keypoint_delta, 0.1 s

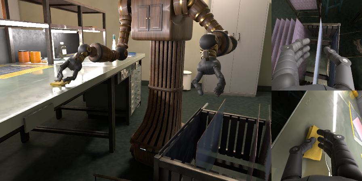R -377 214 1103, -34 57 -74, -80 -59 -9, 3, tips 0 -11 145, 23 9 146, 0 9 146, -23 10 146. L 285 203 807, -13 78 -61, -87 20 44, 40, tips 0 29 145, 23 -28 147, 0 -28 147, -23 -28 147. Camera 1045, 0 24 97, 100 -1 0

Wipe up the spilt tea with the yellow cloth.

R494502521501504502494498501t500500501m500500500r500500500 L500500500496501502504500498t500499500i500500500m500500500r500500500
